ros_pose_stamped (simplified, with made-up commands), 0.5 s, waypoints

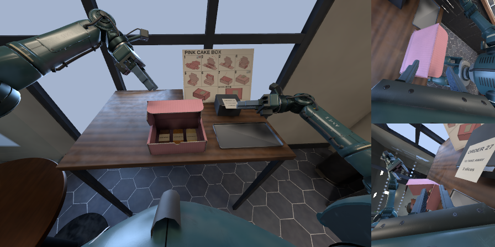R 525 -284 970, 32 93 -18, 56 -34 -75, 30. L 508 60 1081, -38 -57 -73, -89 2 45, 68. Base. Head -6 42. Camera 113 -9 1262, 74 -8 -67, -11 -99 0
right_pose: {position: {x: 0.5249, y: -0.2835, z: 0.9702}, orientation: {x: -0.756, y: -0.141, z: -0.314, w: 0.557}}
right_gripper: {position: 0.0304}
left_pose: {position: {x: 0.5079, y: 0.0601, z: 1.0806}, orientation: {x: 0.699, y: -0.611, z: 0.049, w: 0.367}}
left_gripper: {position: 0.0684}
base: {forward: 0.0000, left: 0.0000, turn_left: 0.000}
head: {pan: -0.106, tilt: 0.732}

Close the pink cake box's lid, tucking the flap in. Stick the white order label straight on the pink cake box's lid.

right_pose: {position: {x: 0.5627, y: -0.3635, z: 0.9487}, orientation: {x: -0.763, y: 0.149, z: -0.143, w: 0.612}}
left_pose: {position: {x: 0.5083, y: 0.0573, z: 1.0796}, orientation: {x: 0.703, y: -0.609, z: 0.050, w: 0.365}}
base: {forward: -0.0001, left: 0.0002, turn_left: 0.000}
